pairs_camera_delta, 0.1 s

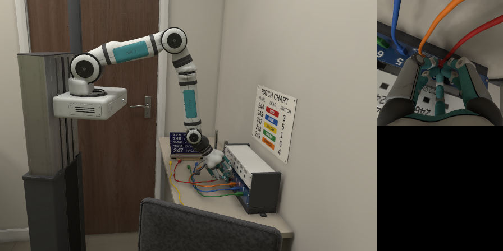R 176 234 1346, 61 77 21, 34 -49 80, 11, tips 0 -19 145, 16 2 143, 5 8 141, -7 9 141, -7 -4 140. Base. Camera 651, 5 -96 -27

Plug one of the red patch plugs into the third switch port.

position x=+3 y=+0 z=+0 grip=-11 thumb thumb_x=+0 thumb_y=+7 thumb_z=-4 index index_x=-12 index_y=-4 index_z=-5 middle middle_x=-2 middle_y=-3 middle_z=-2 ring ring_x=+3 ring_y=-3 ring_z=-2 little little_x=+1 little_y=+2 little_z=-1 | base forward=+0 left=+0 turn_left=+0.0
